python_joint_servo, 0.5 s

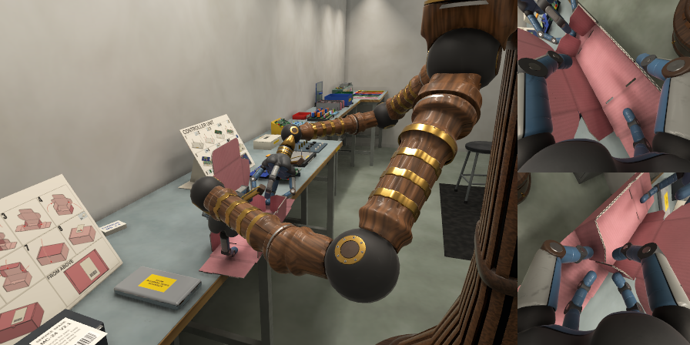R joints 56 59 -98 99 92 -55 16, 652 -60 856, 5 72 -69, 94 19 27, 59, tips 0 -39 177, 34 0 176, -1 39 176, -34 0 176. L joints 78 52 -96 105 93 -65 23, 617 203 873, 15 -75 -65, -99 -11 -10, 153, tips 0 87 179, 85 0 179, 0 -85 179, -75 0 178. Torso joints 353. Base. Camera 98 1080 1362, 44 -85 -31, -89 -45 -4
right.servo_j([0.980, 1.022, -1.717, 1.726, 1.612, -0.956, 0.278])
right.gripper.move(0.059)
right.move_thumb(0.000, -0.039, 0.177)
right.move_index(0.034, 0.000, 0.176)
right.move_middle(-0.001, 0.039, 0.176)
right.move_ring(-0.034, 0.000, 0.176)
left.servo_j([1.369, 0.899, -1.676, 1.829, 1.621, -1.139, 0.394])
left.gripper.move(0.153)
left.move_thumb(0.000, 0.087, 0.179)
left.move_index(0.085, 0.000, 0.179)
left.move_middle(0.000, -0.085, 0.179)
left.move_ring(-0.075, 0.000, 0.178)
torso.move(0.353)
base.move(0.000, 0.000, 0.000)

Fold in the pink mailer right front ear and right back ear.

right.servo_j([0.950, 0.937, -1.679, 1.670, 1.685, -0.957, 0.071])
right.gripper.move(0.047)
right.move_thumb(0.000, -0.034, 0.176)
right.move_index(0.026, 0.000, 0.174)
right.move_middle(0.000, 0.032, 0.175)
right.move_ring(-0.026, 0.000, 0.174)
left.servo_j([1.372, 0.879, -1.682, 1.802, 1.635, -1.140, 0.355])
left.gripper.move(0.150)
left.move_thumb(0.000, 0.085, 0.179)
left.move_middle(0.002, -0.085, 0.179)
left.move_ring(-0.131, 0.005, 0.163)
torso.move(0.352)
